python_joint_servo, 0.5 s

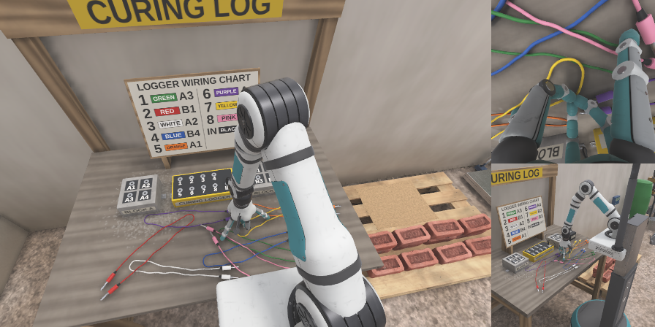R joints -16 43 123 -1 14 1, 448 108 17, 0 -1 -100, 96 27 0, 0, tips 0 -7 135, 100 -32 140, 5 5 136, -6 6 136, -99 -32 140. Torso joints 804. Base. Camera 19 174 896, 63 -12 -76, -18 -98 0
arm.servo_j([-0.274, 0.749, 2.154, -0.021, 0.240, 0.020])
arm.gripper.move(0.000)
arm.move_thumb(0.000, -0.007, 0.135)
arm.move_index(0.100, -0.032, 0.140)
arm.move_middle(0.005, 0.005, 0.136)
arm.move_ring(-0.006, 0.006, 0.136)
arm.move_little(-0.099, -0.032, 0.140)
torso.move(0.804)
base.move(0.000, 0.000, 0.000)

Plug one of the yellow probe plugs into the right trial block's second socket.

arm.servo_j([-0.397, 0.752, 2.141, -0.006, 0.250, 0.128])
arm.move_thumb(0.000, -0.003, 0.129)
arm.move_index(0.102, -0.033, 0.138)
arm.move_middle(0.002, 0.002, 0.131)
arm.move_ring(-0.002, 0.003, 0.131)
arm.move_little(-0.097, -0.032, 0.141)
